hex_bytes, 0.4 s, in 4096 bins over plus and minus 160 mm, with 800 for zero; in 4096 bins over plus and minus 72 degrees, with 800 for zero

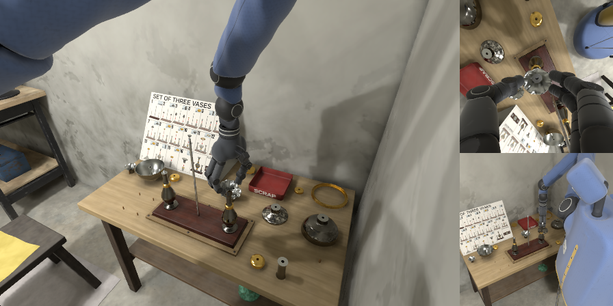R -13 536 650, -2 100 -1, -85 -2 -53, 47, tips 0 -35 176, 15 33 178, -15 36 178. Base. Camera 1493, -1 54 84, 100 2 0

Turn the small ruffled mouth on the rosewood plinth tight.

80D8158028087F3CB3CB1800800800800800800800800800800800800
